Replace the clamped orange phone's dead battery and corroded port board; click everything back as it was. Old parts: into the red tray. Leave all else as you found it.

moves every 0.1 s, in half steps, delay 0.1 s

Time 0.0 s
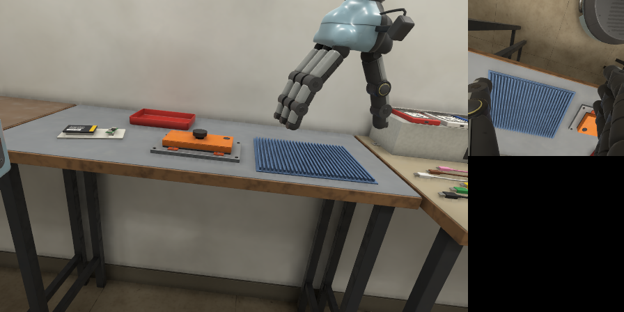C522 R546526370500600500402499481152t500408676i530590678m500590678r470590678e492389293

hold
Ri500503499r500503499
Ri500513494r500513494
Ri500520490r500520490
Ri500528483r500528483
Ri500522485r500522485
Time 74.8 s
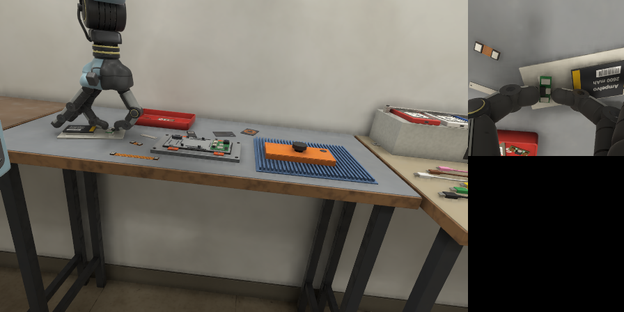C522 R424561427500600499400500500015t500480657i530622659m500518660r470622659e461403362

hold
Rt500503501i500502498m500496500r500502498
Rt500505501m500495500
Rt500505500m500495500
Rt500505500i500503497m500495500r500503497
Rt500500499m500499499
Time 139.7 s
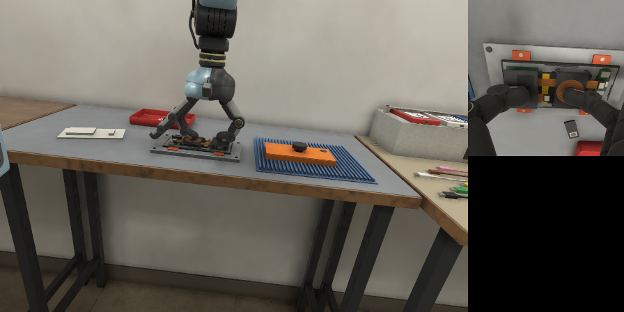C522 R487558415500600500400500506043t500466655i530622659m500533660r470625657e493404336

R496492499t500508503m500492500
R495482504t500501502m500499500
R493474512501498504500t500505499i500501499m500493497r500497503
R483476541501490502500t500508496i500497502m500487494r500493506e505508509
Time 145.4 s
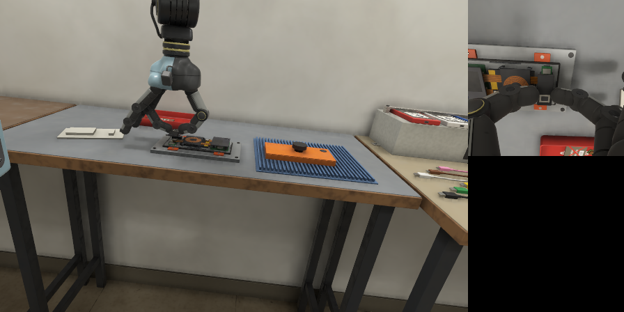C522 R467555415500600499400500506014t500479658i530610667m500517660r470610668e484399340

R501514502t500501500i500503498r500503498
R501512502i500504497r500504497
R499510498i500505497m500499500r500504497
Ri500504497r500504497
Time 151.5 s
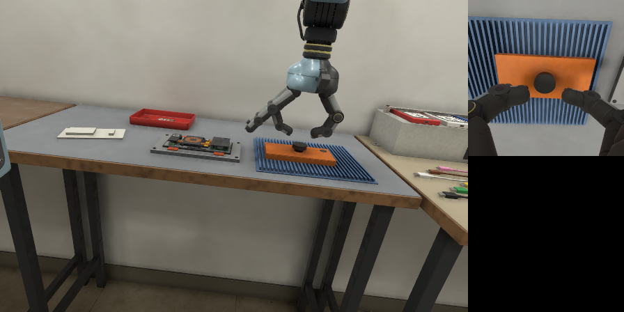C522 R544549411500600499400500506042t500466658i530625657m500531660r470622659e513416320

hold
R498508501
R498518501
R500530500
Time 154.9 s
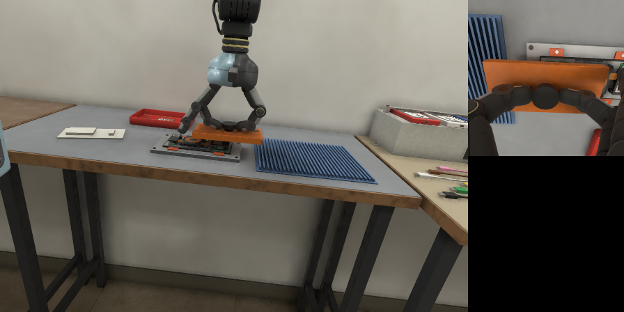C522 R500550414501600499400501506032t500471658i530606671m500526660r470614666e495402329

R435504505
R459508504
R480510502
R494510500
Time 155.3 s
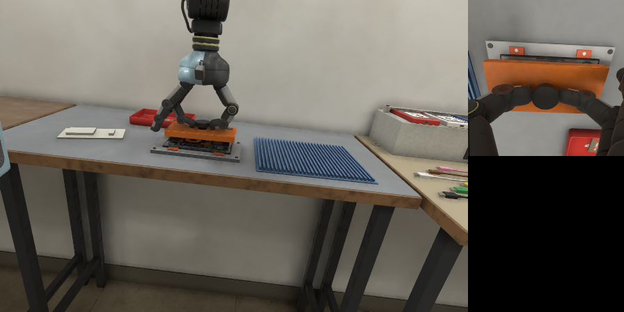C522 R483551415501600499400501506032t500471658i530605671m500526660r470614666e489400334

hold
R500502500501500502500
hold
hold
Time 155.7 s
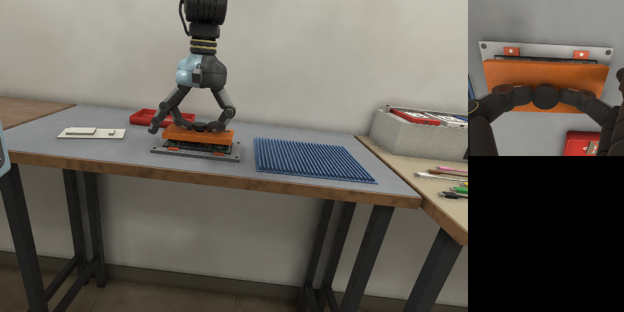C522 R482552415500600499400500506032t500471658i530605671m500526660r470614666e489400334

hold
R501508498
R501514498
R501518498
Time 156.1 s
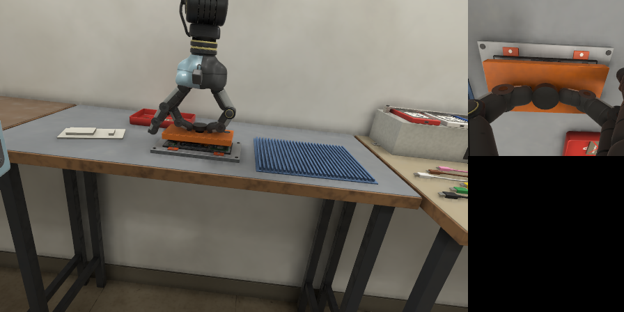C522 R482553415500600499400500506032t500471658i530605671m500526660r470614666e490401334

R500516500
R500514500
R500510500
hold
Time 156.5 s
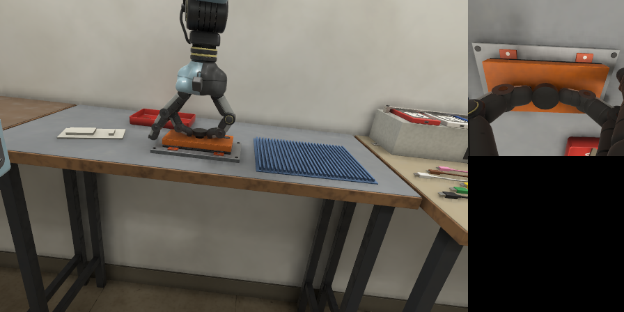C522 R482556415499600499400500506032t500471658i530605671m500526660r470614666e491402336

hold
hold
R500508500
R500516500
R500522500
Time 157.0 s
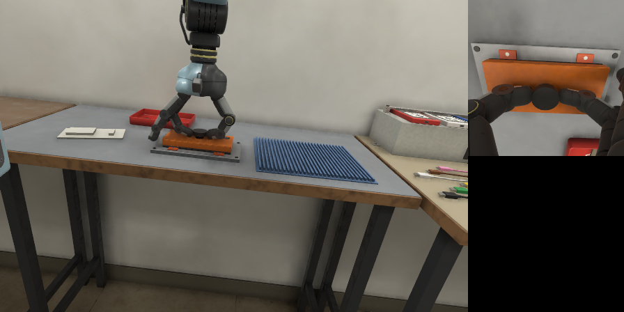C522 R482557415500600499400500506031t500471657i530605671m500526659r470614666e491403337

R500526500
hold
hold
R500510500t500502501m500496501
R500496500t500501500m500499500
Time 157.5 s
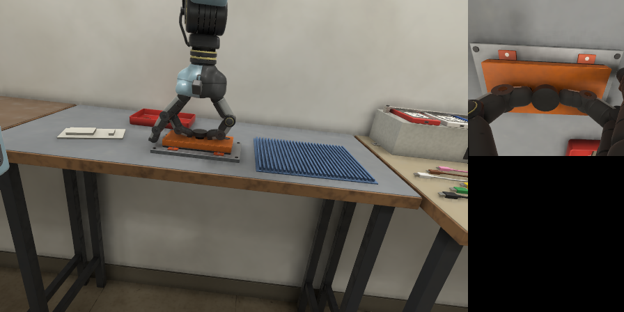C522 R483557415500600500400500506032t500471655i530605671m500526657r470614666e491403337

R500494500t500499500m500501500
R498492501
R498488501t500499499
R500480500t500499499m500501499
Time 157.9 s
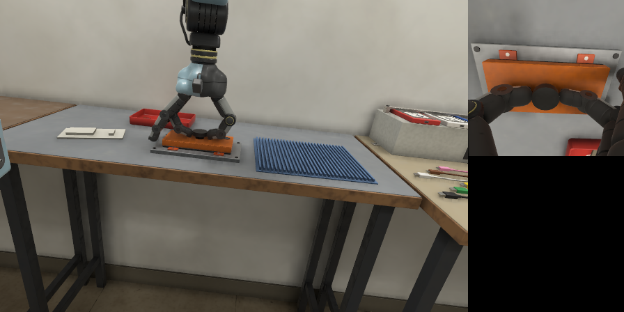C522 R482557415500600499400500506034t500470656i530605671m500527658r470614666e491403337

R499466498t500497500m500503500
R500450500t500494502i500506496m500506502r500504497e493478471
R500428500t500494503i500512492m500506503r500507494
R502416499t500496503i500513491m500505503r500506495
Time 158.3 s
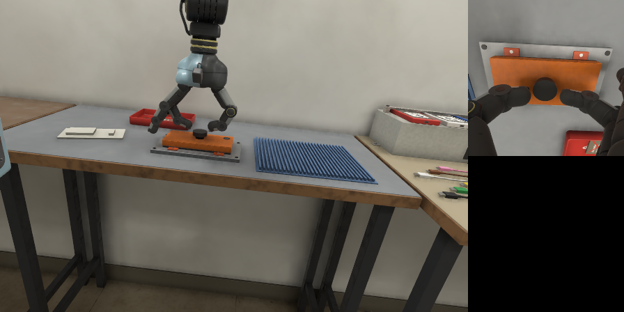C522 R482550415500600500400500506039t500467656i530606670m500530658r470614666e489399333

R500414500i500511492m500503502r500505496
R498424501t500499501i500508494m500502501r500505496
R500444500i500506495r500505496
R500462500i500504497r500505495
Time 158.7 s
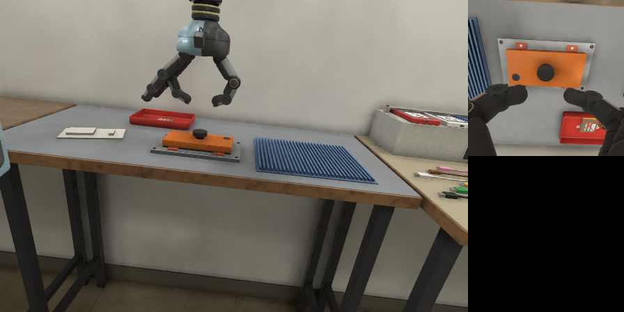C522 R482534415500600500400500506048t500463659i530620660m500534661r470620662e484392324

R500482500
Rr500504496
R500500500
hold
hold
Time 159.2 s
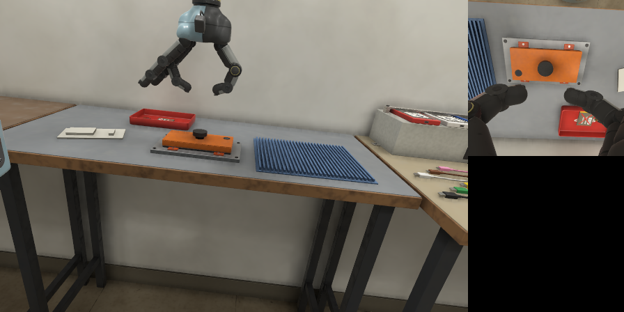C522 R482529415500600499400500506049t500463659i530624657m500535661r470621660e483390322

Rr500505496
hold
Rr500503497
hold
hold
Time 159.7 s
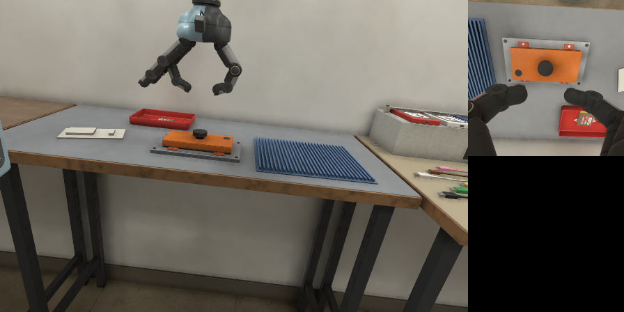C522 R482529415500600499400500506049t500463659i530624657m500535661r470625657e483390322

hold
hold
hold
hold
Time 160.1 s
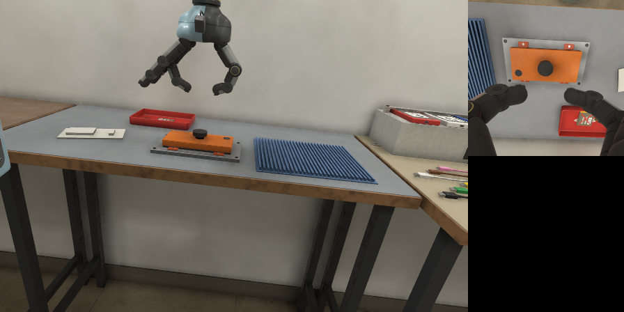C522 R482529415500600499400500506049t500463659i530624657m500535661r470625657e483390322

hold
hold
hold
hold
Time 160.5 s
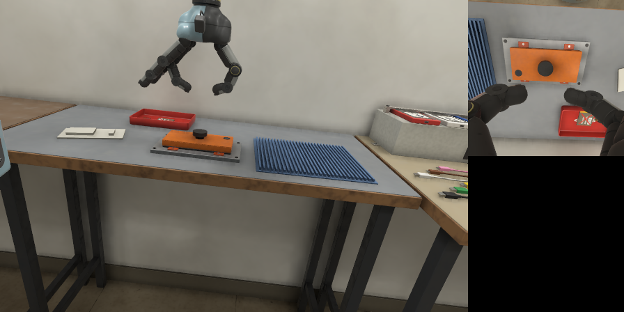C522 R482529415500600499400500506049t500463659i530624657m500535661r470625657e483390322

done
